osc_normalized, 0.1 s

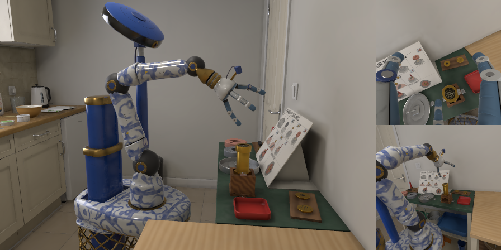R 459 86 324, 80 17 -58, -30 -72 -63, 142, tips 0 -82 147, 71 41 147, -71 41 147. Base. Camera 716 -934 468, -44 88 -20, 89 45 0

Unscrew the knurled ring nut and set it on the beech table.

[-0.004, -0.002, -0.022, -0.009, 0.050, 0.000, -1.00, 0.000, 0.000, 0.000, 0.000, 0.000, 0.000, 0.000, 0.000, 0.000, 0.000, 0.000, 0.000]
